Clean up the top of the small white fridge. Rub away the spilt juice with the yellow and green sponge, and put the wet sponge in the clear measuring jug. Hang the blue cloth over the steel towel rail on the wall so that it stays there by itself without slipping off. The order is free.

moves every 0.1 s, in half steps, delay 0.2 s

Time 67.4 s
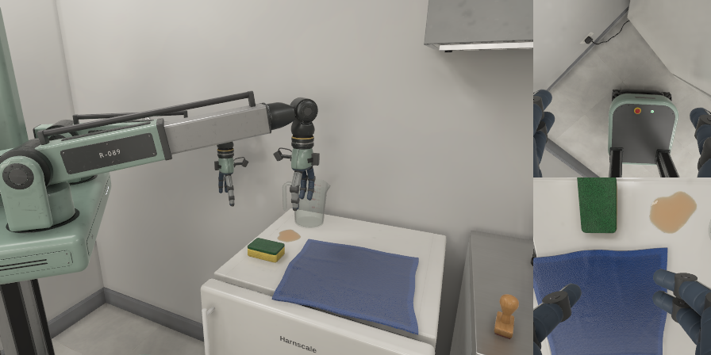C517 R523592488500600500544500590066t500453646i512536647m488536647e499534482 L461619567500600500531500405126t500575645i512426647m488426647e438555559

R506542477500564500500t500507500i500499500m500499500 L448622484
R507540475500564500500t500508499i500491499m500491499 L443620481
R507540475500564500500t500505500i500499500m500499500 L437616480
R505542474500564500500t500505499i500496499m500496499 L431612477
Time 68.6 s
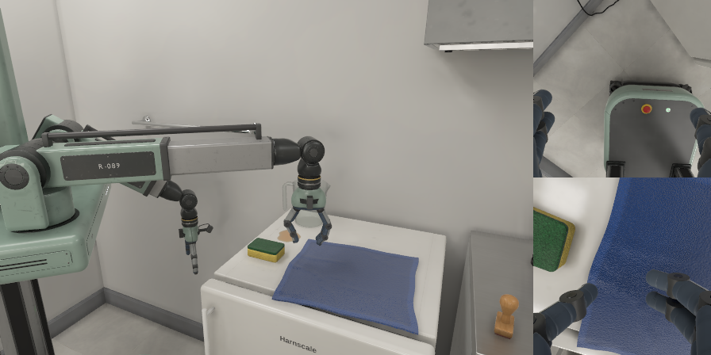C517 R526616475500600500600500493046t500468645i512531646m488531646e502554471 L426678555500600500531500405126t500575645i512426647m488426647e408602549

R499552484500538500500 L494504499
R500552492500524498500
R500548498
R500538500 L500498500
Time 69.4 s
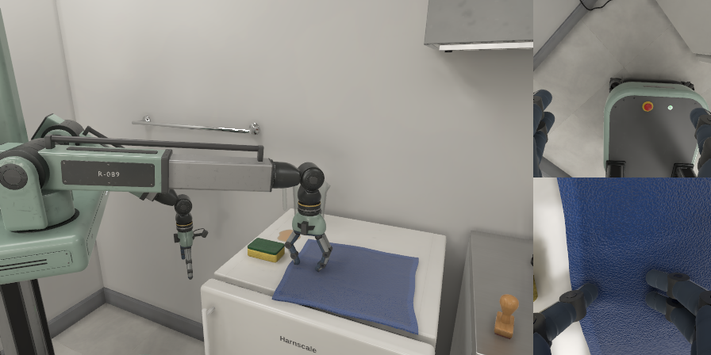C517 R527631471501600500592500461046t500468645i512530646m488530646e502567467 L423681554500600500531500405126t500575645i512426647m488426647e404605548

hold
Rt500500501
Ri500500501m500500501
Rt500504500i500496500m500496500
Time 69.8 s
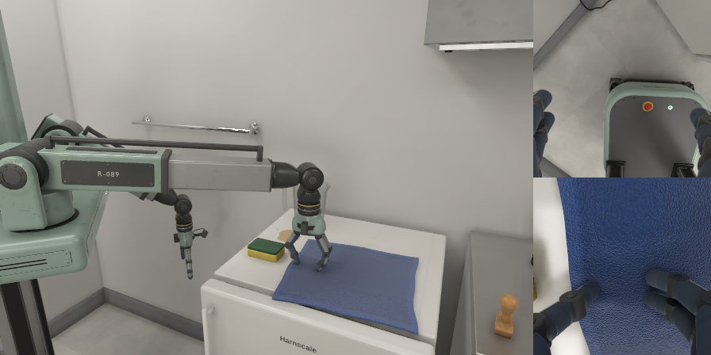C517 R527631471501600500592499461046t500468645i512530646m488530646e502567467 L423681554500600500531500405126t500575645i512426647m488426647e404605548

Rt500505500i500495500
Rm500495500
Rt500505500i500495500
Rt500505500i500495500m500496500
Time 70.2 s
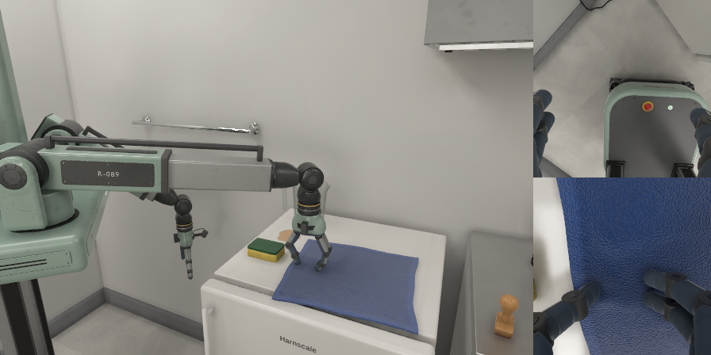C517 R527631471501600500592499461041t500470645i512528646m488528646e502567467 L423681554500600500531500405126t500575645i512426647m488426647e404605548

Rt500505500m500496500
Rt500505500i500496500
Rt500505500i500496500m500496500
Rt500505500i500496500
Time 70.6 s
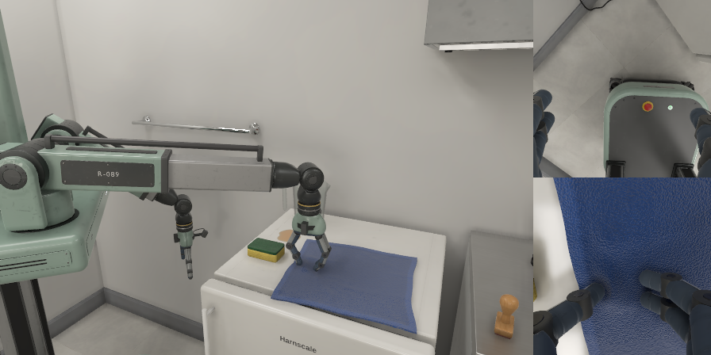C517 R527631471501600500592499461032t500475645i512524646m488524646e502567467 L423681554500600500531500405126t500575645i512426647m488426647e404605548

Rt500504500i500501500m500497500
Rt500504501m500500501
Rt500504501m500502501
Rt500504500
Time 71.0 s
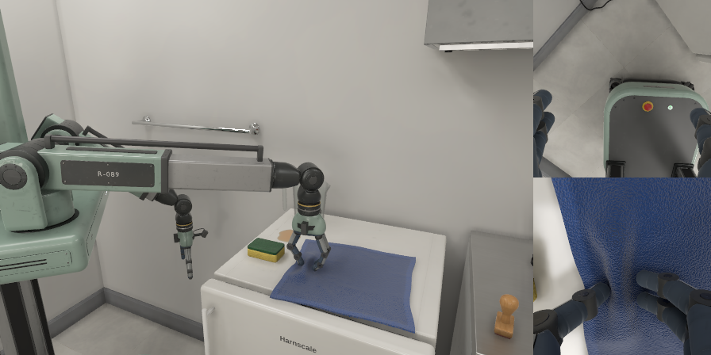C517 R527631471501600500592499461025t500480645i512522646m488522646e502567467 L423681554500600500531500405126t500575645i512426647m488426647e404605548

Rt500506500
hold
Rt500505500
Rt500505500
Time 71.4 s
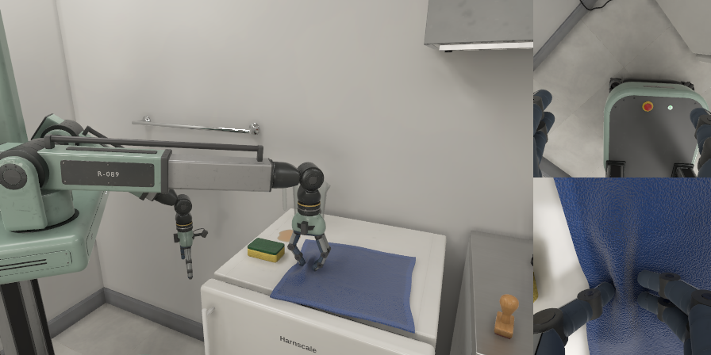C517 R526631471501600500592500461021t500485645i512523646m488522646e502567467 L423681554500600500531500405126t500575645i512426647m488426647e404605548

Rt500505500
hold
Rt500504501
Rt500504501
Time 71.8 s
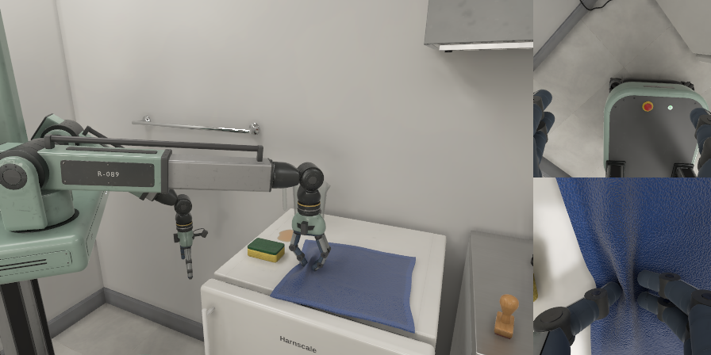C517 R527631471501600500592499461015t500491645i512523646m488522646e502567467 L423681554500600500531500405126t500575645i512426647m488426647e404605548

Rt500504501
Rt500505500
Rt500507496i500495499m500494499
Rt500518489i500484496m500484495
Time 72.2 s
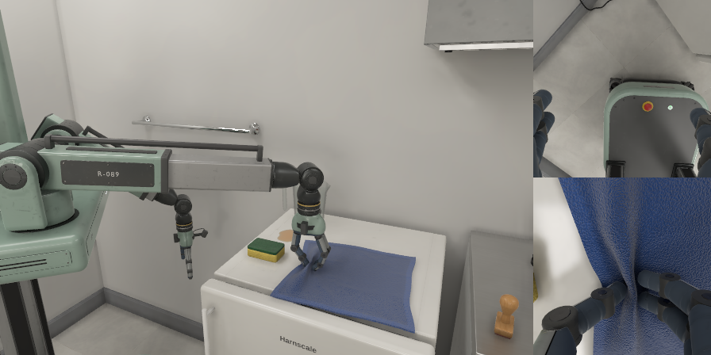C517 R526631471501600500592499461010t500496645i512523646m488522646e502567467 L423681554500600500531500405126t500575645i512426647m488426647e404605548

R500508500500500502500t500526480i500475491m500475490
R498500500t500525481i500477491m500476491
R498492502i500478491
R498474502
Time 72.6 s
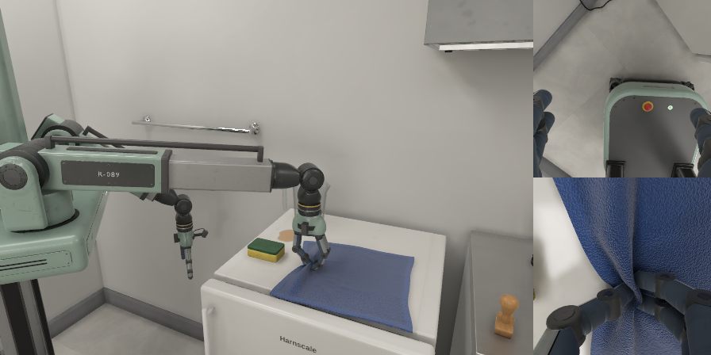C517 R527631471501600500592499461000t500503642i512518645m488518644e502567467 L423681554500600500531500405126t500575645i512426647m488426647e404605548

R500456502m500478491
R502436500500498498500i500478491
R506424499501494494500
R513412498503488486500
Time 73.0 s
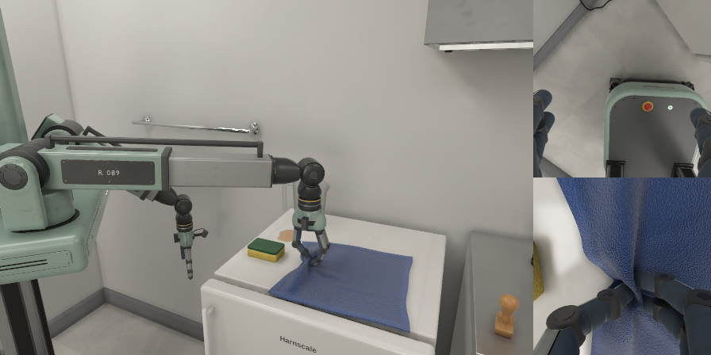C517 R527626471500600500592500461000t500503642i512517645m488517645e502564467 L423681554500600500531500405126t500575645i512426647m488426647e404605548

R521400498502482476500
R523392496502478470500
R523386494500476465500
R522384494500474465500
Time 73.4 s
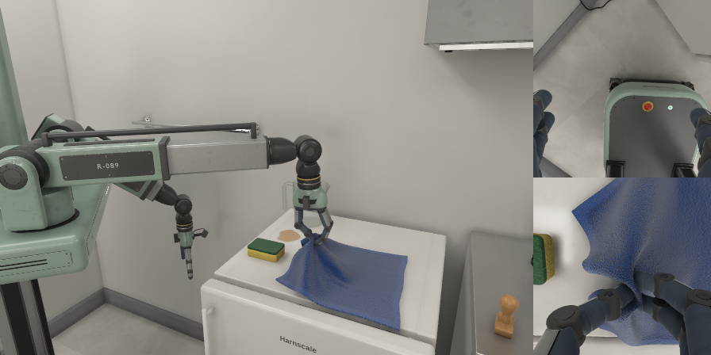C517 R530610471510599502595491469000t500503642i512517645m488517645e499552466 L423681554500600500531500405126t500575645i512426647m488426647e404605548

R520382493499474463500
R516380493497474463500
R512380492495474462500
R508378491493476462500
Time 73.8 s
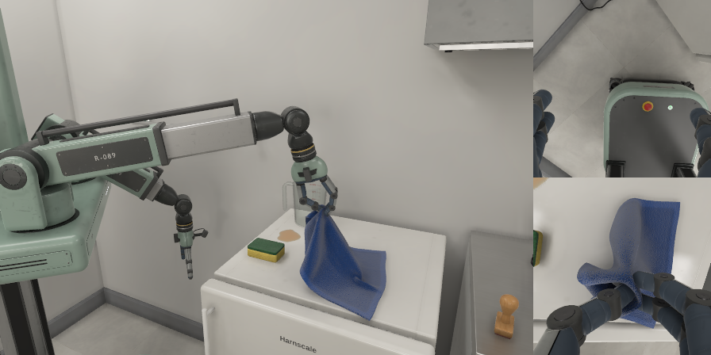C517 R534590470531595505594470484000t500503642i512517645m488516645e492537464 L423681554500600500531500405126t500575645i512426647m488426647e404605548

R504380491491476462500
R500384492491478464500
R496394491490480468500
R495414493493486474500
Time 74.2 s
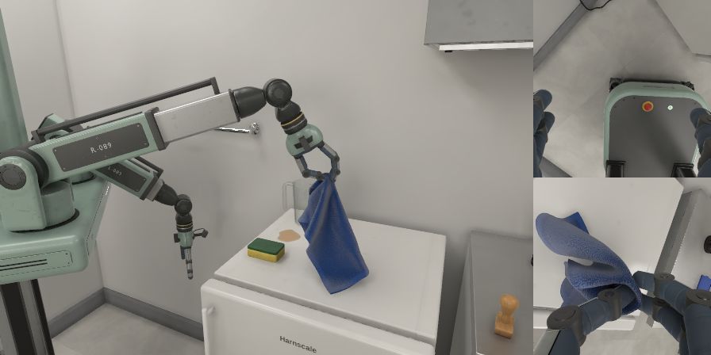C517 R536568468551586507586449500000t500503641i512517645m488516645e482524461 L423681554500600500531500405126t500575645i512426647m488426647e404605548

R495442495495490483500t500523483
R496468497496496489500
R498486500
hold
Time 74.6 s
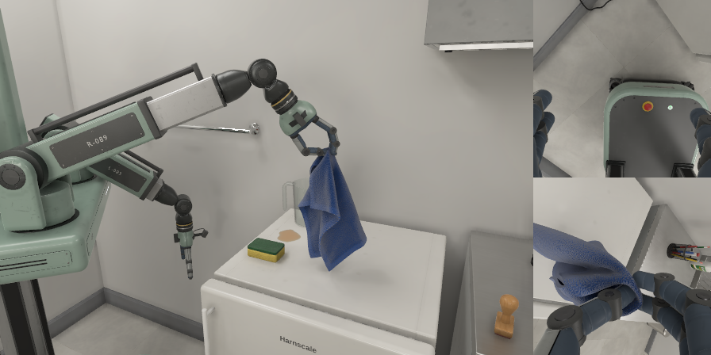C517 R535554467563577508577437509000t500504641i512517645m488516645e474515459 L423681554500600500531500405126t500575645i512426647m488426647e404605548

hold
hold
hold
hold
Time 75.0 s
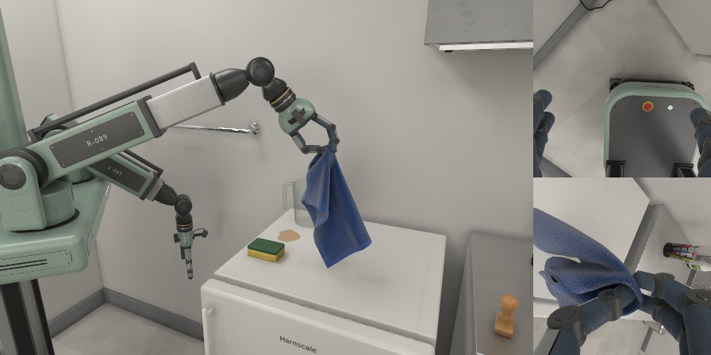C517 R535553467564577508576436510000t500504641i512517645m488516645e473514459 L423681554500600500531500405126t500575645i512426647m488426647e404605548

R500498500500498500500
hold
hold
hold
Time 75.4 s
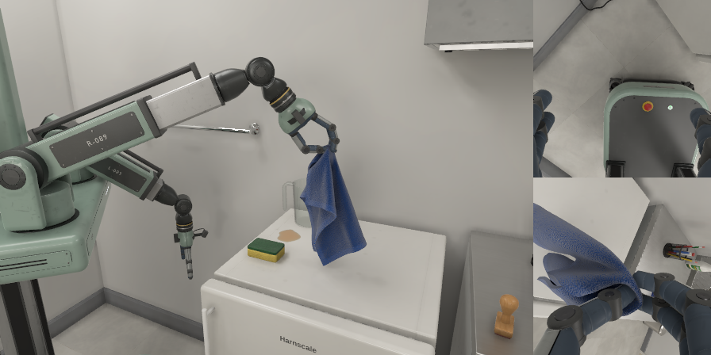C517 R535553467564577508576436510000t500504641i512517645m488516645e473514459 L423681554500600500531500405126t500575645i512426647m488426647e404605548

hold
hold
hold
hold
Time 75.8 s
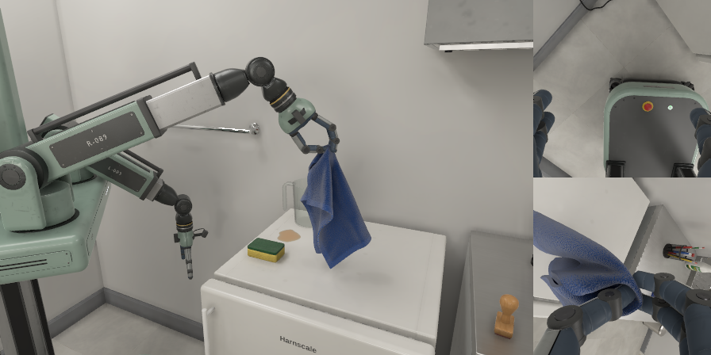C517 R535553467564577508576436510000t500504641i512517645m488516645e473514459 L423681554500600500531500405126t500575645i512426647m488426647e404605548

hold
hold
hold
hold
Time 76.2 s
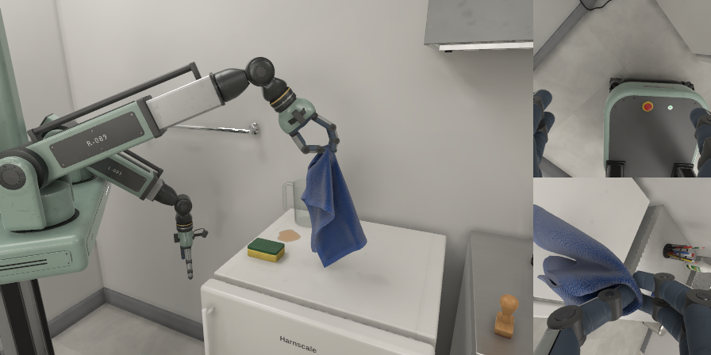C517 R535553467564577508576436510000t500504641i512517645m488516645e473514459 L423681554500600500531500405126t500575645i512426647m488426647e404605548

hold
hold
hold
hold
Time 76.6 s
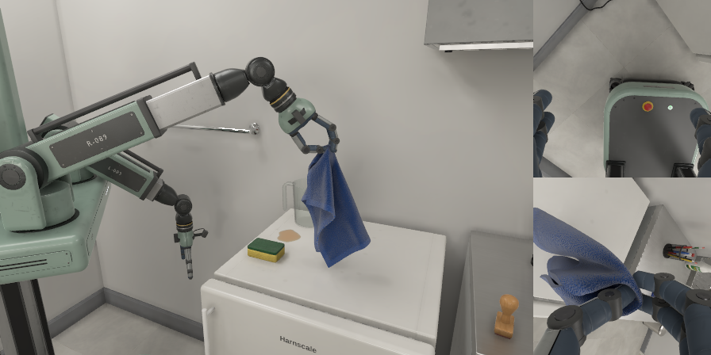C517 R535553467564577508576436510000t500504641i512517645m488516645e473514459 L423681554500600500531500405126t500575645i512426647m488426647e404605548

hold
hold
hold
hold
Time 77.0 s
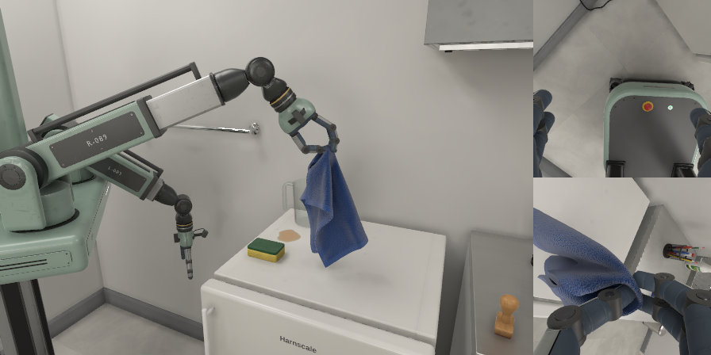C517 R535553467564577508576436510000t500504641i512517645m488516645e473514459 L423681554500600500531500405126t500575645i512426647m488426647e404605548

hold
hold
hold
hold
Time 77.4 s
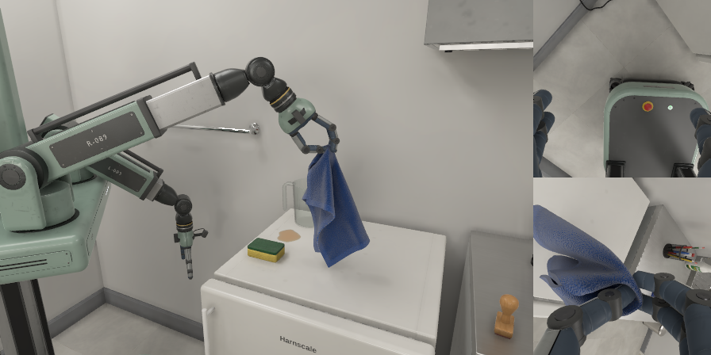C517 R535553467564577508576436510000t500504641i512517645m488516645e473514459 L423681554500600500531500405126t500575645i512426647m488426647e404605548

hold
hold
hold
hold
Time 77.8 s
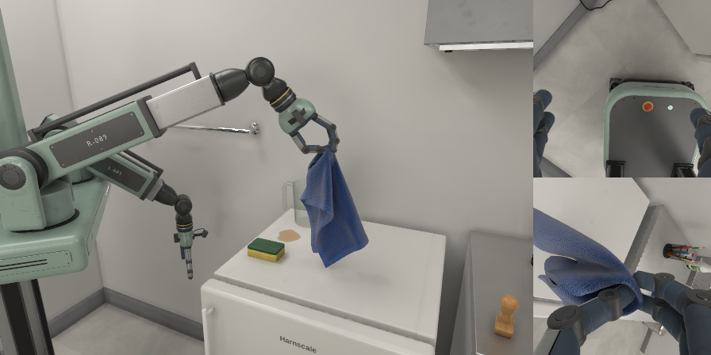C517 R535553467564577508576436510000t500504641i512517645m488516645e473514459 L423681554500600500531500405126t500575645i512426647m488426647e404605548

hold
hold
hold
hold
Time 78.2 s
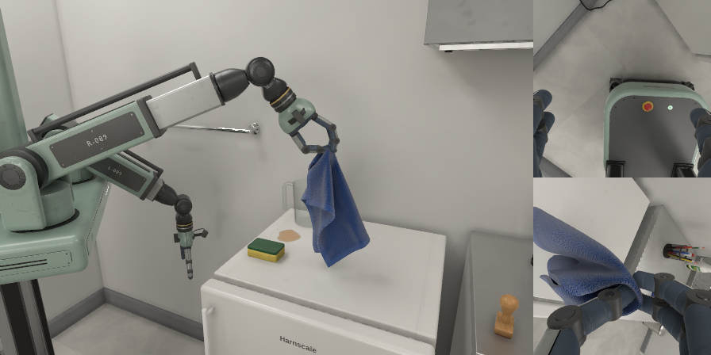C517 R535553467564577508576436510000t500504641i512517645m488516645e473514459 L423681554500600500531500405126t500575645i512426647m488426647e404605548

hold
hold
hold
hold
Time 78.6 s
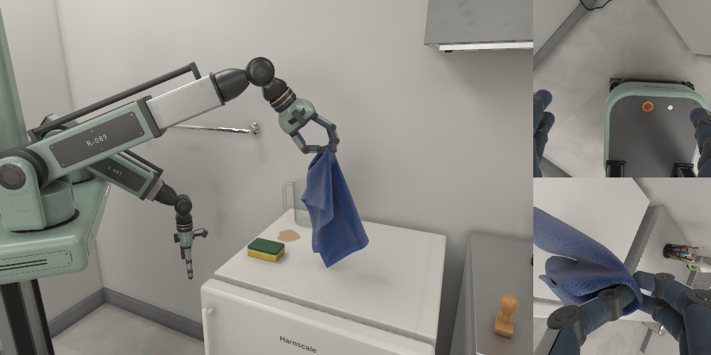C517 R535553467564577508576436510000t500504641i512517645m488516645e473514459 L423681554500600500531500405126t500575645i512426647m488426647e404605548

hold
hold
hold
hold
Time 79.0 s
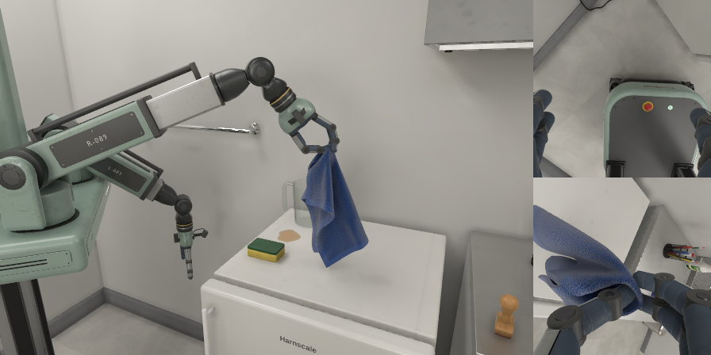C517 R535553467564577508576436510000t500504641i512517645m488516645e473514459 L423681554500600500531500405126t500575645i512426647m488426647e404605548

hold
hold
hold
R504490513500498498500
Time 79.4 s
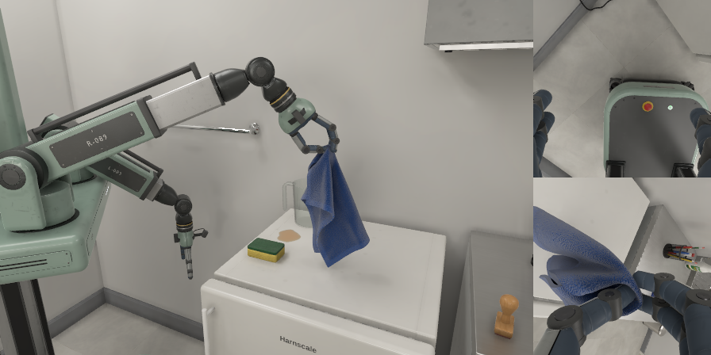C517 R535553467564577508576436510000t500504641i512517645m488516645e473514459 L423681554500600500531500405126t500575645i512426647m488426647e404605548

R507478530501496496500
R512458557501492494500
R515442580501488492500
R516430597502484490500
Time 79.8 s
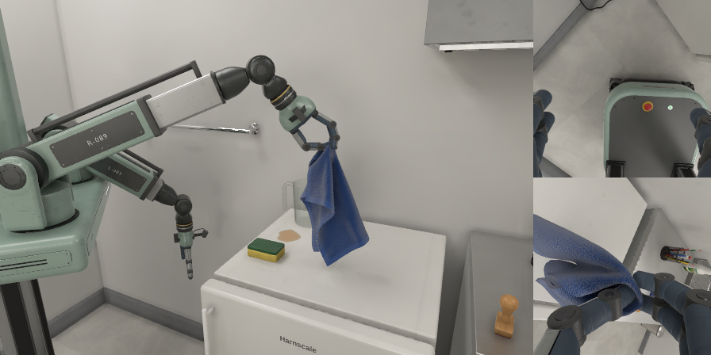C517 R536550470565576509575435511000t500504641i512517645m488516645e473514460 L423681554500600500531500405126t500575645i512426647m488426647e404605548

R515422605502482488500
R508420607502482488500
R504418607504484489500
R500418608504484489500
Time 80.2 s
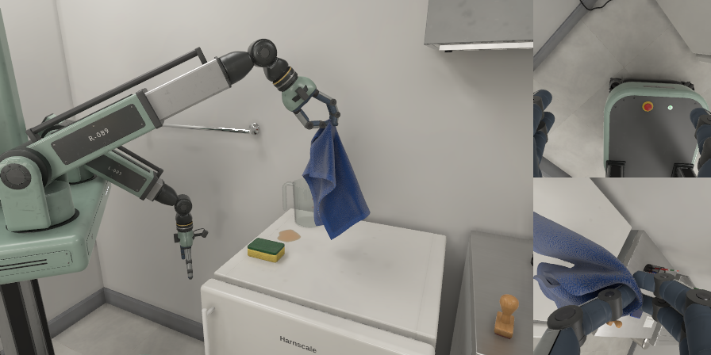C517 R539538487568572516570430517000t500504641i512517645m488516645e475506471 L423681554500600500531500405126t500575645i512426647m488426647e404605548

R496418607504484489500
R492418606504482489500
R486416605504482489500
R482416605504484491500
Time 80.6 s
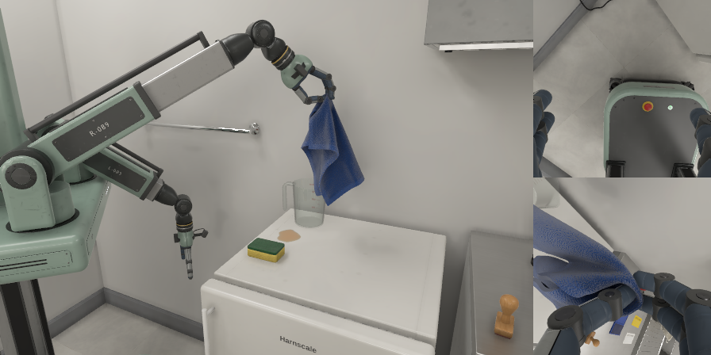C517 R539524507571567524563425522000t500504641i512518645m488516645e475496483 L423681554500600500531500405126t500575645i512426647m488426647e404605548

R479416604504484491500
R475416603506484491500
R471416600506484489500
R465414599506484489500
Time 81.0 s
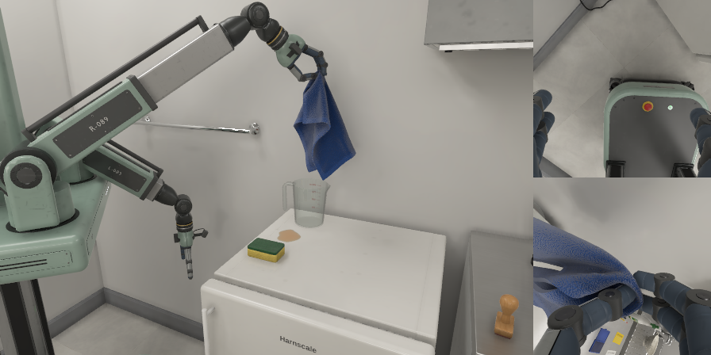C517 R536509525571562533556421526000t500504641i512518645m488516645e473485495 L423681554500600500531500405126t500575645i512426647m488426647e404605548

R462414597506484489500
R458414596506484491500
R454418593506482491500
R448430592505482493500
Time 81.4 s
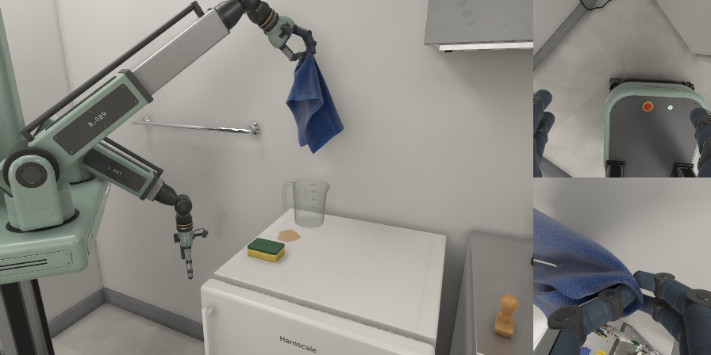C517 R529493544572556542548417528000t500504641i512518645m488516645e469475506 L423681554500600500531500405126t500575645i512426647m488426647e404605548

R442446591505482495500
R434466593503482496500
R428482592502482498500
R424494592500482498500
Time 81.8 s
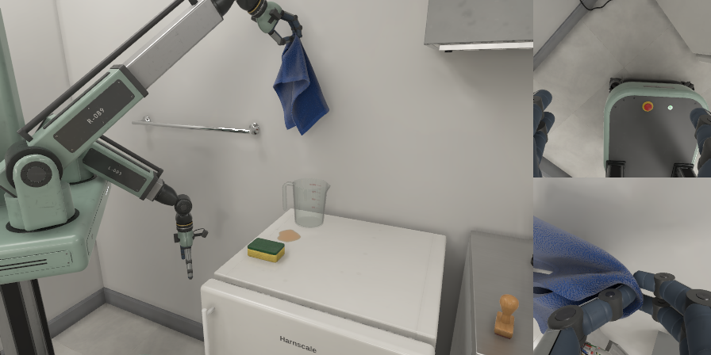C517 R520482560569552551542414531000t500504641i512518645m488516645e463466516 L423681554500600500531500405126t500575645i512426647m488426647e404605548

R420498589500482498500
R417498586500482500500
R415500584502482500500
R414498581502482500500
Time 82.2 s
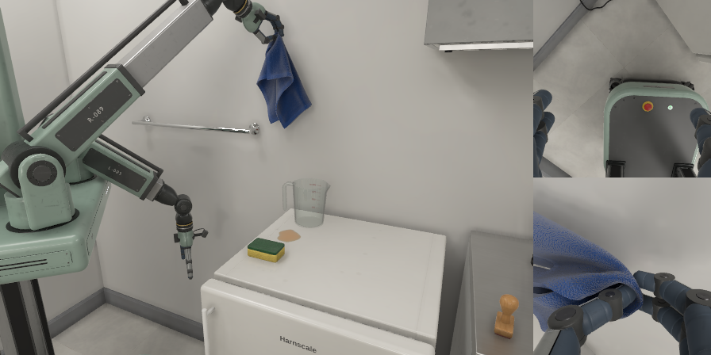C517 R506481577564551558537414535000t500504641i512518645m488516645e454464527 L423681554500600500531500405126t500575645i512426647m488426647e404605548

R412500579500480500500
R408498576500480500500
R405498572500480500500
R404498569502482500500
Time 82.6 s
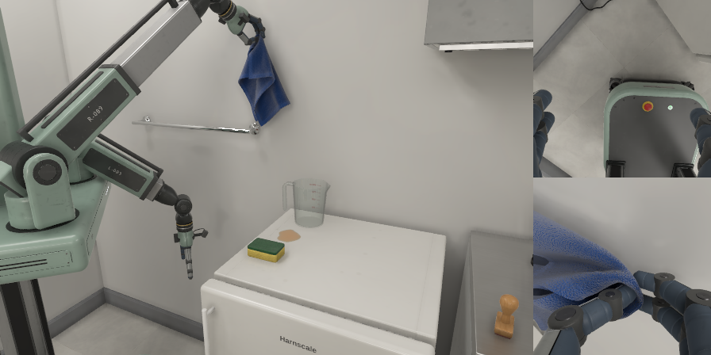C517 R490481592557551565533414538000t500504641i512518645m488516645e444465536 L423681554500600500531500405126t500575645i512426647m488426647e404605548

R402498567502482500500
R400498565500482500500
R399498562500482500500
R400498557500482500500
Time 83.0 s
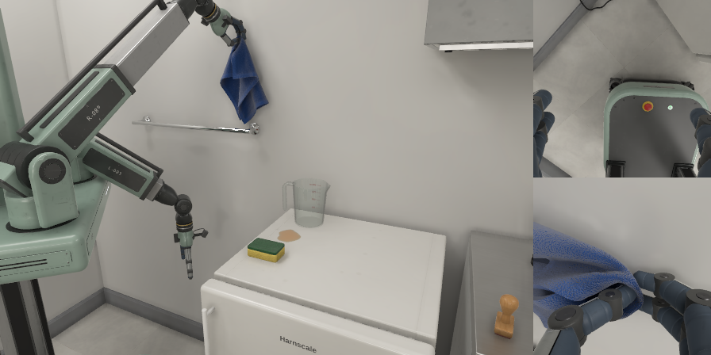C517 R472481605549550571529414541000t500504641i512518645m488516645e433465544 L423681554500600500531500405126t500575645i512426647m488426647e404605548

R405498551502482500500
R424500539500486500500
R446500527500490500500
R471498513500494500500
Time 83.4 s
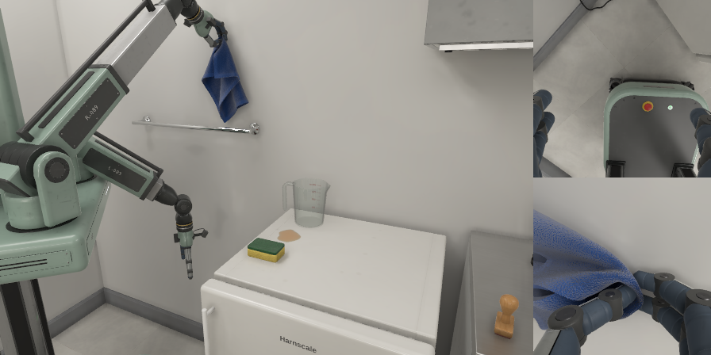C517 R455480615542550576524413544000t500504641i512518645m488516645e422465550 L423681554500600500531500405126t500575645i512426647m488426647e404605548

hold
R498498500
hold
hold
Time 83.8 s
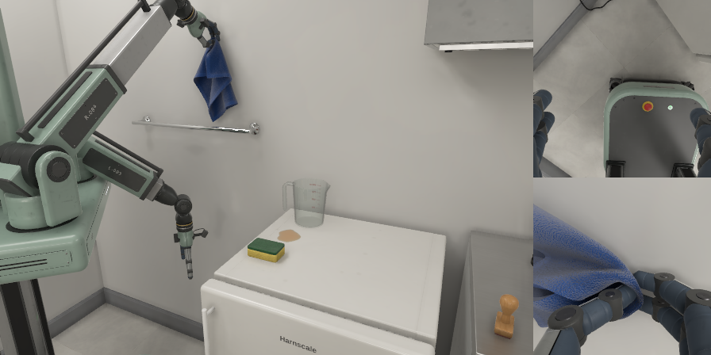C517 R449481618539550577522413545000t500504641i512518645m488516645e417465553 L423681554500600500531500405126t500575645i512426647m488426647e404605548

hold
hold
R502496498
hold
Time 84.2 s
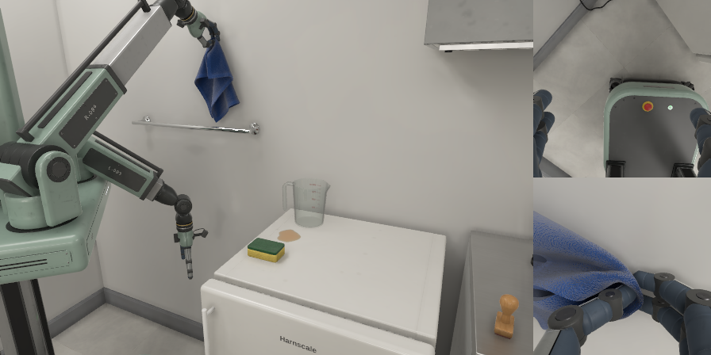C517 R449481618539550577522413545000t500504641i512518645m488516645e417465553 L423681554500600500531500405126t500575645i512426647m488426647e404605548

hold
hold
hold
hold
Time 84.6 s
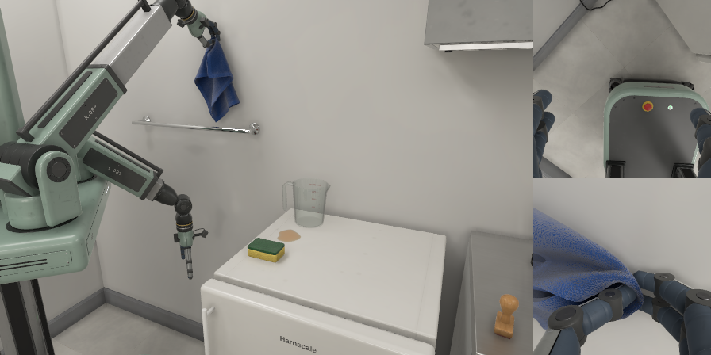C517 R449480618539550577522413545000t500504641i512518645m488516645e417465553 L423681554500600500531500405126t500575645i512426647m488426647e404605548

hold
hold
hold
hold
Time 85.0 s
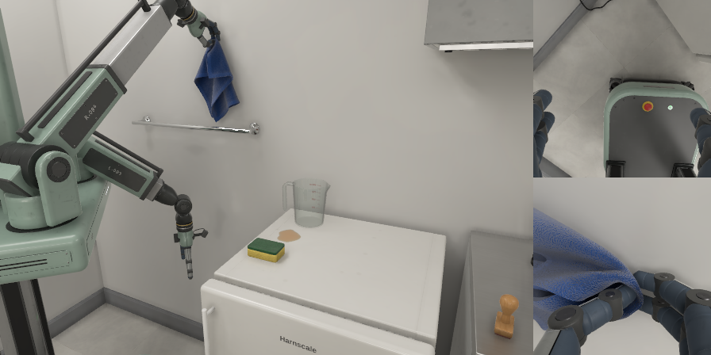C517 R449480618539550577522413545000t500504641i512518645m488516645e417465553 L423681554500600500531500405126t500575645i512426647m488426647e404605548

R500508498
R502518498
R502534500498500502500
R502548500495500503500
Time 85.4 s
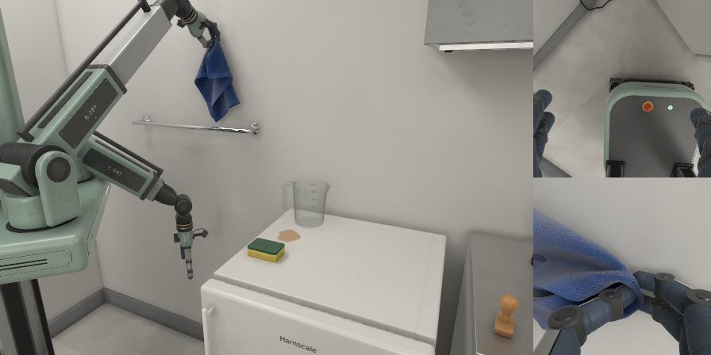C517 R449481618539550577522413545000t500504641i512518645m488516645e417465553 L423681554500600500531500405126t500575645i512426647m488426647e404605548

R502558500493500503500
R500564500493500503500
R500566498493500503500
R500566498493500503500
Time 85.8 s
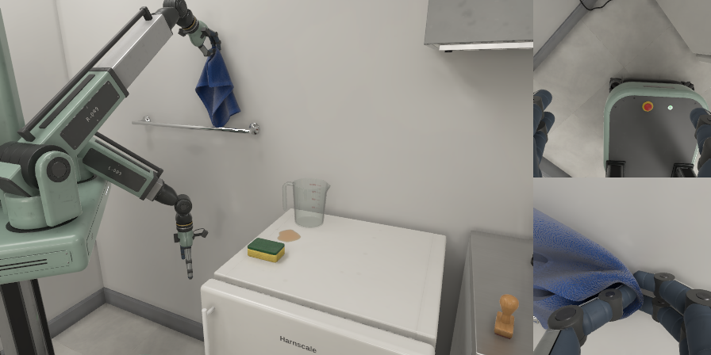C517 R450490618538553576524415547000t500504641i512518645m488516645e418471553 L423681554500600500531500405126t500575645i512426647m488426647e404605548

R500570498493500505500
R500572498493500505500
R500580498493498505500
R500584498491498504500
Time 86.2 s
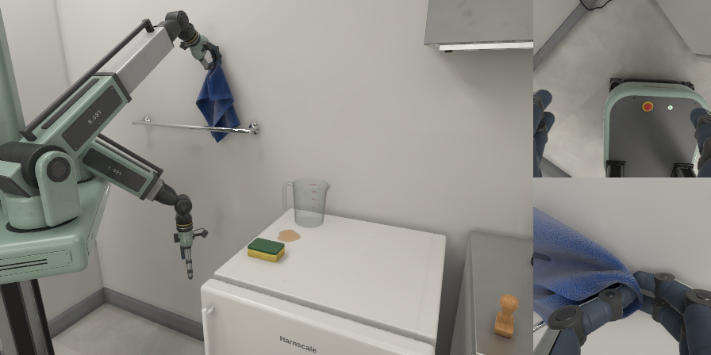C517 R449503618537557574526418550000t500504641i512518645m488516645e418480554 L423681554500600500531500405126t500575645i512426647m488426647e404605548

R501590496491500504500
R499588494491500504500
R494580487491500504500
R488566475491500504500
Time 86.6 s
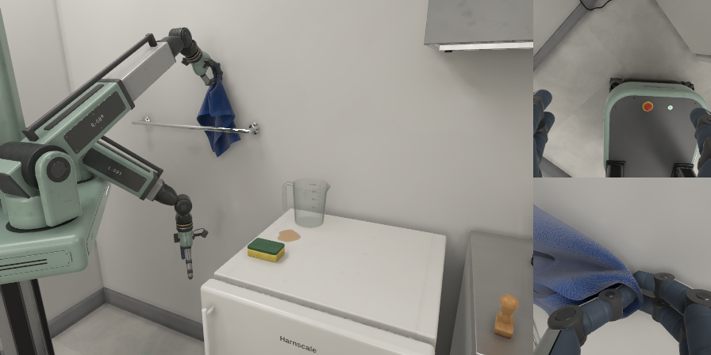C517 R449519618535561571528421555000t500504641i512518645m488516645e419491554 L423681554500600500531500405126t500575645i512426647m488426647e404605548

R479544457491500504500
R470526442491500504500
R464512430491500504500
R463506426491500504500
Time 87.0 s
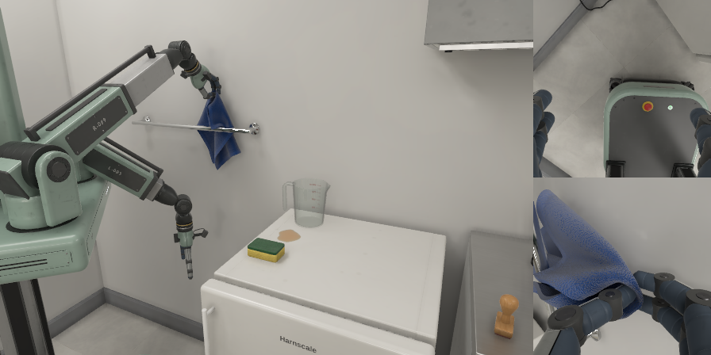C517 R447530612534566567530425559000t500504641i512518645m488516645e417500552 L423681554500600500531500405126t500575645i512426647m488426647e404605548

R465512426491500504500
R466522431491500504500
R471538438491500504500
R474550444491500504500
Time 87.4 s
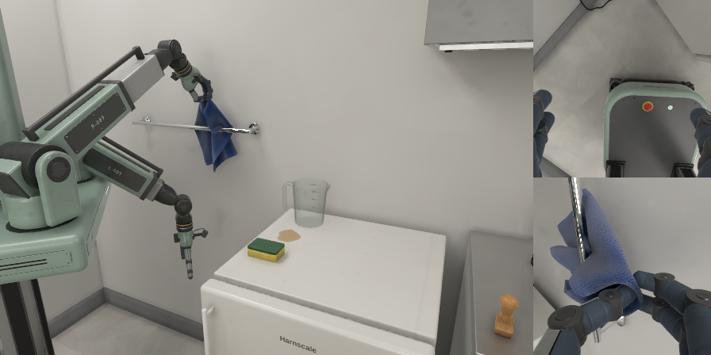C517 R439533598532570563532429563000t500504641i512518645m488516645e411501539 L423681554500600500531500405126t500575645i512426647m488426647e404605548

R475560449491500504500
R476566453491500504500
R479568459491500504500
R484570466
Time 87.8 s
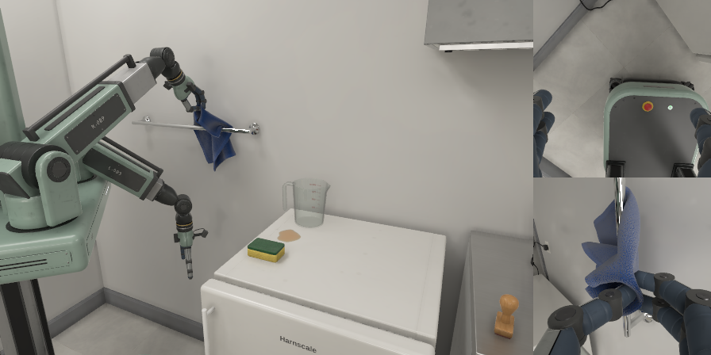C517 R435542589531574560533432566000t500504641i512518645m488516645e408507533 L423681554500600500531500405126t500575645i512426647m488426647e404605548

R492572480495498503500
R498574491
R502576500498500502500
R504576503
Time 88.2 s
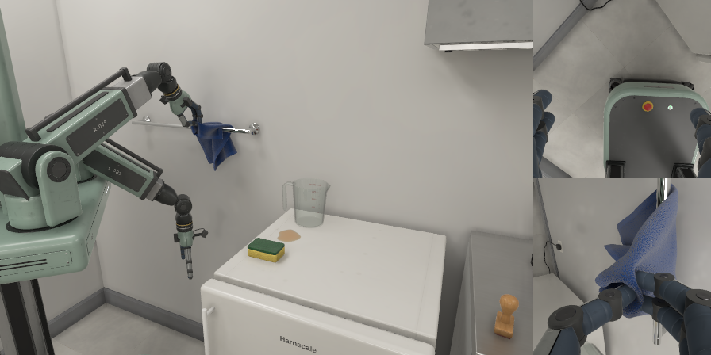C517 R432556584529576558534436568000t500504641i512518645m488516645e405519528 L423681554500600500531500405126t500575645i512426647m488426647e404605548

R505572507
R508566512
R512556521
R515548527
